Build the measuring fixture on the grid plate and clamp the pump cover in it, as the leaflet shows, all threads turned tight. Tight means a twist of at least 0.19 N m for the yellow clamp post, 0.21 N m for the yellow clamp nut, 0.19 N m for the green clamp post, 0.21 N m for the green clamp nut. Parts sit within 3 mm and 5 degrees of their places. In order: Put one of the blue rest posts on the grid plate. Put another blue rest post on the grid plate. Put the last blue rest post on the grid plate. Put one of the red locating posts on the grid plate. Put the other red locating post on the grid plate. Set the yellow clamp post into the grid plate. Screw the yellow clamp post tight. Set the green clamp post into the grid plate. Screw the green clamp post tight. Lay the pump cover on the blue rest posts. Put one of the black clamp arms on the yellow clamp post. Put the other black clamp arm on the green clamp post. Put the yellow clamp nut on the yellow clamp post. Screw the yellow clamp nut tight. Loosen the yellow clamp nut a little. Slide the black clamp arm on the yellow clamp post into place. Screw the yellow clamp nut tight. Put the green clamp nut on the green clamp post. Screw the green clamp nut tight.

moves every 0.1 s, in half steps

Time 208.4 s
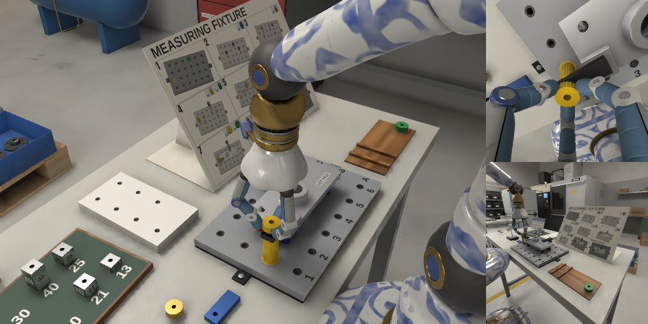C537 R512619376500600500598500480022t500481646i517509646m484510646e561515328

R497496501498586499500
R497496501500562500500e485502482
R498496499500534500500
hold
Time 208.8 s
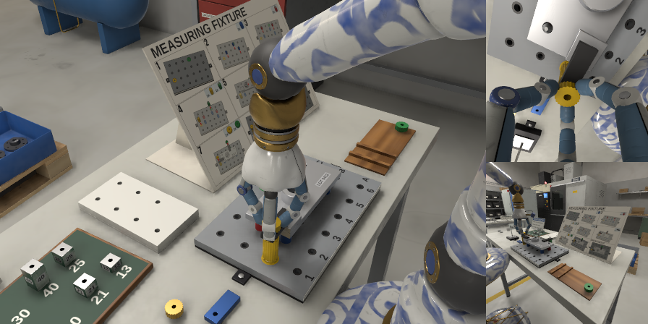C537 R512619376500600500577500436022t500481646i517510646m484510646e559515325

R499496502500502500500
hold
hold
R498496499500494500500t500514493i481489489m519488489
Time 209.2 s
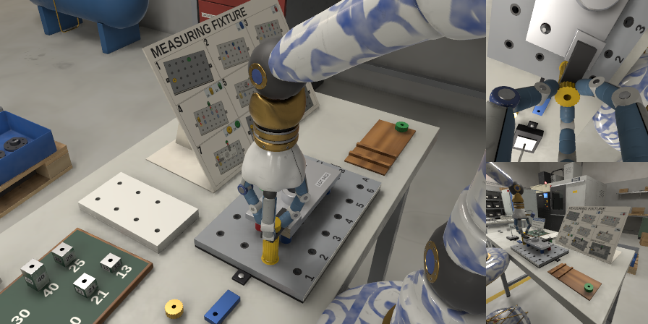C537 R512619377500600500576500435022t500481646i517510646m484510646e559515325

R498496499500486500500t500505498i493496497m507495497
R497496501500470500500t500499500i501500500m500501500
R498496499502450501500t500499500i501500500m499501500
R500498500501422503500t500498500i501499500
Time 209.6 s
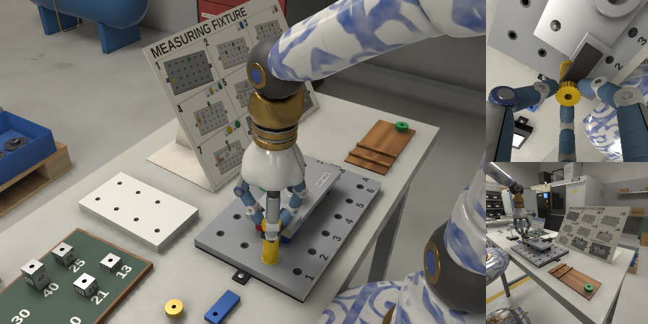C537 R512619377500600500588500452026t500480646i519512647m482511647e560515326

R500500500499398502500t500497500i501500499m499501499
R502502501500388500500t500496500i503500499m497502499
R500500500502388501500i503501499m497502499
R500500500502386501500
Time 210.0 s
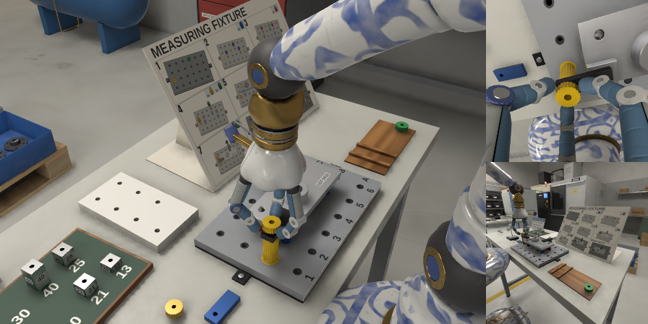C537 R512619377500600500598500518031t500476646i520512646m480512646e562515329

R500500500502388501500t500499500m498501500
R500500500499388502500i501501501
R502500501499388502500t500499501m499500501
R501500503502388501500m499500501
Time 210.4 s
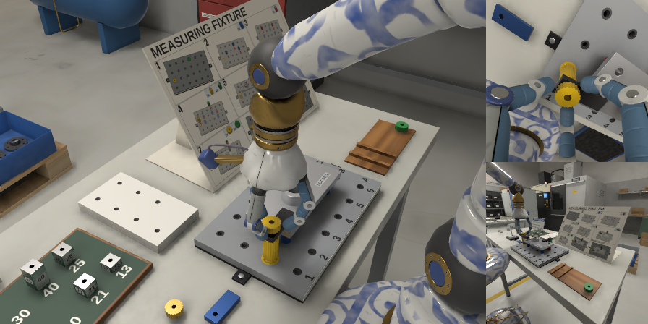C537 R512619376500600500544500590036t500475646i523513646m478513646e564514331

R500500500502386501500t500499500
R500500500500386500500
R500500500500386500500
R500500500499386502500
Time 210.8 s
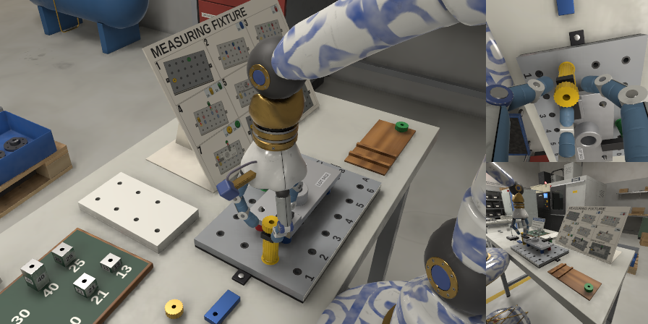C537 R512619377500600500462500593037t500474646i523513647m477513647e564514332

R500500500501388503500
R500500500502388501500
R500500500500388500500
R500500500500386500500
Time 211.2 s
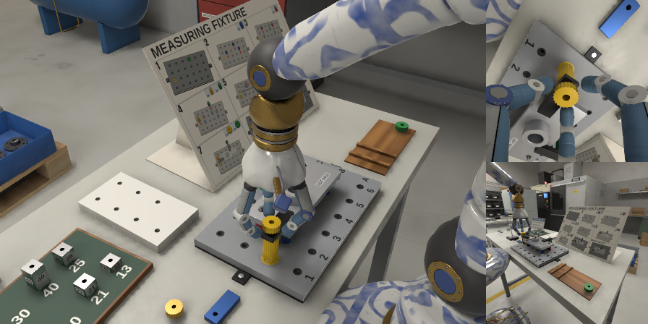C537 R512619376500600500406500535037t500474646i523513647m477513647e565514334

R500500500502386501500
R500498500502386501500
R500500500500388500500
R500500500500388500500
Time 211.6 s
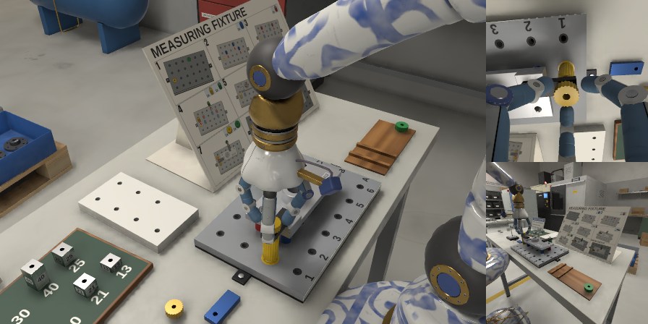C537 R512619376500600500411500455037t500474646i523513647m477513647e566514334

R500500500499386502500
R500498500499388502500
R500500500502386501500
R500500500502386501500
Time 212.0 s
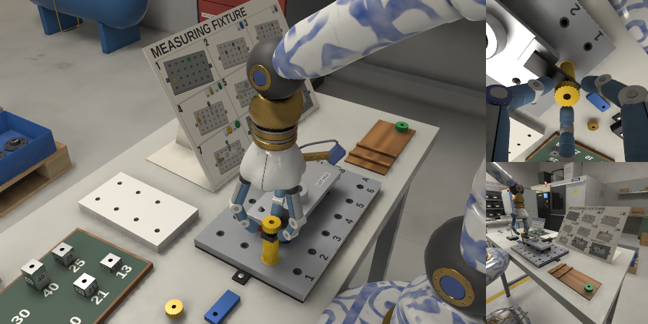C537 R512619376500600499464500407037t500474646i523513647m477513647e566514335

R502500501500390500500
R502500501500410500500
R500500500499436502500
R500498500499466502500
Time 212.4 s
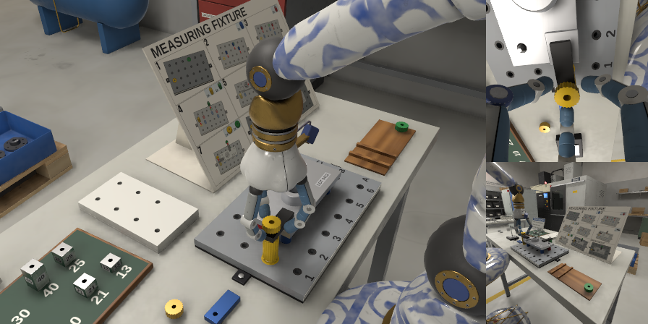C537 R512619376500600500539500408037t500474646i523513647m477513647e567514336

hold
R500500500
hold
Rt500502500i497498500m503499500
